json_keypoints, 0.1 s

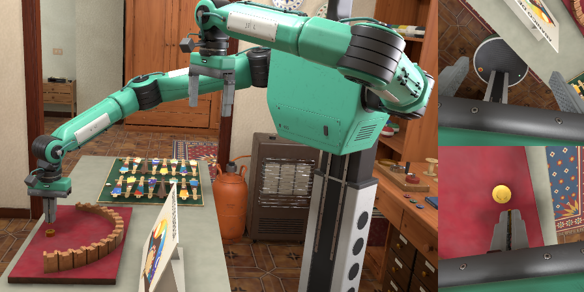R 719 -426 65, 1 1 -100, 73 -68 0, 3. L 498 -8 460, 0 0 -100, 0 -100 0, 110. Base. Camera 1213 806 672, -65 -70 -27, -74 66 7
{"right": {"points": [717.3, -427.5, 185.4, 710.6, -418.4, 65.4, 727.4, -434.0, 65.5]}, "left": {"points": [498.4, -8.0, 580.1, 498.4, -73.0, 460.1, 498.3, 57.0, 460.0]}, "base": [0.0, 0.0, 0.000]}

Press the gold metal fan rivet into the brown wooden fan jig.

{"right": {"points": [718.1, -427.6, 185.0, 712.3, -419.4, 65.0, 727.0, -433.1, 65.0]}, "left": {"points": [498.6, -7.8, 579.9, 498.6, -72.9, 460.0, 498.6, 57.1, 459.9]}, "base": [0.0, -0.1, 0.000]}
